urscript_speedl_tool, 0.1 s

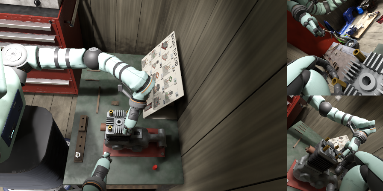R -39 716 145, 7 98 20, 34 -21 91, 14, tips 14 20 91, 14 58 92, 6 36 62. L 38 751 298, -1 100 -5, 19 5 98, 2, tips 15 -29 89, 18 -49 93, 6 -37 53. Base. Camera 1797, 11 85 52, 99 -13 0

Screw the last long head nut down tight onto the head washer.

speedl(in_tool([0.000, 0.000, 0.000, 0.00, 0.00, 0.00]), a=5) # right
rq_move(211) # right
set_thumb([0.000, 0.000, 0.000]) # right
set_index([0.000, 0.000, 0.000]) # right
set_middle([0.000, 0.000, 0.000]) # right
speedl(in_tool([0.000, -0.008, 0.000, 0.05, 0.10, 1.64]), a=5) # left
rq_move(255) # left
set_thumb([0.000, 0.000, 0.000]) # left
set_index([0.000, 0.000, 0.000]) # left
set_middle([0.000, 0.000, 0.000]) # left
set_base([0.000, 0.000, 0.00])
